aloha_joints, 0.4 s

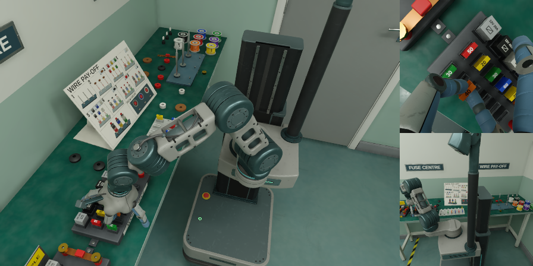R joints -6 54 25 96 18 48 118, 466 -368 91, -4 -26 -96, -100 1 4, 1, tips 0 -9 156, 98 0 156, 0 11 156, -101 0 154. Torso joints 522. Base. Camera 839 -46 869, -70 -14 -70, -24 97 5
[-0.110, 0.950, 0.436, 1.672, 0.318, 0.835, 2.051, 0.01, 0.000, -0.009, 0.156, 0.098, 0.000, 0.156, 0.000, 0.011, 0.156, -0.101, 0.000, 0.154, 0.522, 0.000, 0.000, 0.000]

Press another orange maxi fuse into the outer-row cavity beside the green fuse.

[-0.114, 0.968, 0.455, 1.700, 0.279, 0.787, 2.069, 0.00, 0.000, 0.018, 0.135, 0.098, 0.000, 0.156, 0.000, -0.031, 0.117, -0.100, 0.000, 0.155, 0.522, 0.000, 0.000, 0.000]
